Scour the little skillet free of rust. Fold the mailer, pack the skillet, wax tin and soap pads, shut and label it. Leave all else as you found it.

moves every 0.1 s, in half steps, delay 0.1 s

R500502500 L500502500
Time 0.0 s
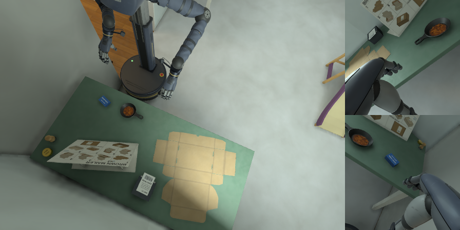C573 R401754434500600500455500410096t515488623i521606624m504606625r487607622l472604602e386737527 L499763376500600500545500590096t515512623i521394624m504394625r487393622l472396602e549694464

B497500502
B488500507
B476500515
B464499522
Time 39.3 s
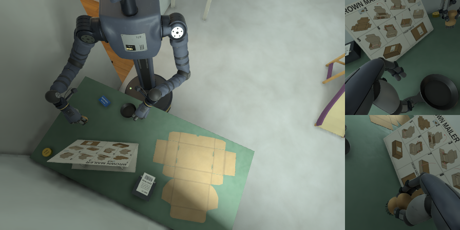C573 R362766323500600500562500421019t515529624i523562625m506563625r490543556l478542551e349747413 L450764336467593517546500589050t515486624i523421625m506420625r490460563l479462557e527756403

R427500466500536500500t500512497 Lr500500502
R427500466500536500500 L500500500l500499501
R428498464499536502500t501515496i499495499m500491496
R429498467499536502500t501516496i499494499m500490496 Ll500499501
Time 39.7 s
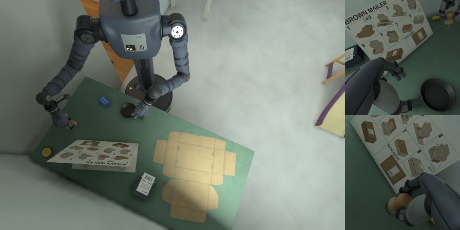C573 R346766315501600500538500407019t515528624i523562625m506563625r490543556l478542551e349746409 L450758336467593517546500589050t515486624i523421625m506420625r490460565l479462558e526754399

R427498466499536502500
R427500466499536502500 Ll500500501
R428500464500536500500t500514496i499495498m499491496
R428500464500536500500t500512497m499492497
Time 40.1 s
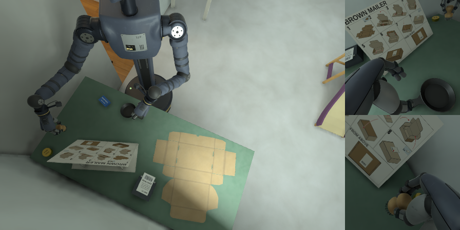C573 R330766307500600500512500401019t515529624i523562625m507563625r490543556l478542551e347744403 L450758336467593517546500589050t515486624i523421625m506420625r490460566l479461559e526754399

R427498466501536503500t500511498i500496499
R427498466501534503500t500511497
R430500466499534502500
R436510470499532502500t500510498
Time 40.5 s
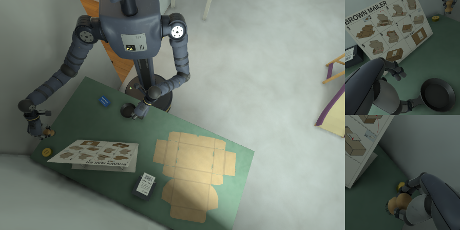C573 R314765300501600501485501401019t515529624i524562625m506563626r490543556l478542551e345740395 L450758336467593517546500589050t515486624i523421625m506420625r490460566l479461559e526754399

R448522474499528502500t500509498m500493497
R466546483499518502500i499497499
R485568490499508502500t500509498
R497578498t500508498
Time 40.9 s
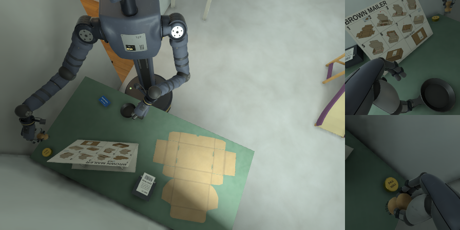C573 R304772295500600500468500405019t515528624i524562625m506563626r490543556l478542551e345737388 L450758336467593517546500589050t515486624i523421625m506420625r490460566l479461559e526754399

R502576501
R502560501
R502538501t500509498
R500516500
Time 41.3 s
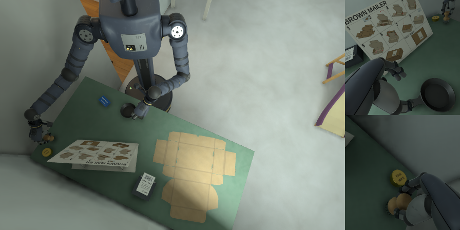C573 R303786295500600500468500405019t515528624i524562625m506563625r490543556l478542551e348739387 L450758336467593517546500589050t515486624i523421625m506420625r490460566l479461559e526754399

Rt500510497
hold
hold
Rt500505499i500498499m500496498
